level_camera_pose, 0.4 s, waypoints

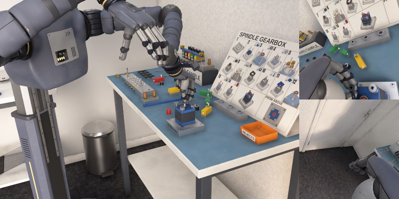R -26 192 729, 0 100 0, 87 0 -49, 96, tips 15 -12 123, 21 106 124, 4 106 125, -13 107 122, -28 104 102. L 120 466 1118, -1 100 1, -61 0 -79, 7, tips 14 -35 124, 24 -58 125, 6 -57 125, -10 -43 56, -22 -41 51. Base. Camera 575, -2 38 92, 100 5 0
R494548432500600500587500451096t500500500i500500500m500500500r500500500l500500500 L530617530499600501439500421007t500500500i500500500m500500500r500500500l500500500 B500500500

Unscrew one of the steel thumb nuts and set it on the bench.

L530616529500600501433500426008t500501500i500499500m500499500r500501500l501501501
